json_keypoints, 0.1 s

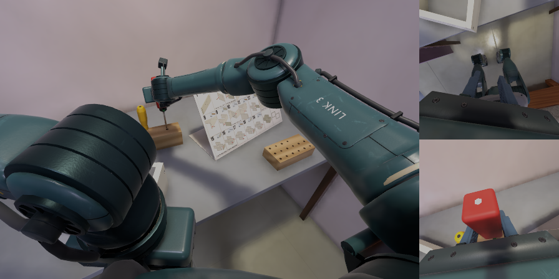R 768 -103 221, 85 -3 -53, -4 -100 -1, 42. L 211 5 277, 2 -1 -100, -42 -91 0, 40. Base. Head -22 42. Camera 107 -31 579, 69 -28 -67, -37 -93 0
{"right": {"points": [666.2, -99.1, 283.6, 769.5, -72.2, 220.8, 767.0, -133.9, 220.5]}, "left": {"points": [209.1, 5.4, 396.5, 198.5, -22.5, 276.5, 223.4, 31.8, 276.5]}, "base": [0.0, 0.0, 0.000], "head": [-0.382, 0.733]}

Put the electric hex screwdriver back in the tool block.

{"right": {"points": [665.7, -99.9, 276.2, 768.6, -76.8, 213.2, 766.9, -128.7, 212.9]}, "left": {"points": [208.8, 5.4, 396.6, 198.3, -22.5, 276.6, 223.2, 31.7, 276.6]}, "base": [0.0, 0.2, 0.000]}
